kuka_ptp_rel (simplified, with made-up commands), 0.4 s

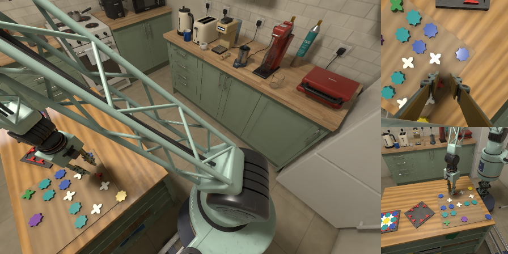R joints -32 46 119 0 14 3, 602 352 71, 2 1 -100, 48 -88 0, 36. Torso joints 262. Base. Camera 33 160 821, 43 -40 -81, -68 -73 0

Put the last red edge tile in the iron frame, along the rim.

PTP_REL {A1 -0.73, A2 -0.10, A3 4.64, A4 0.35, A5 -4.72, A6 17.27}
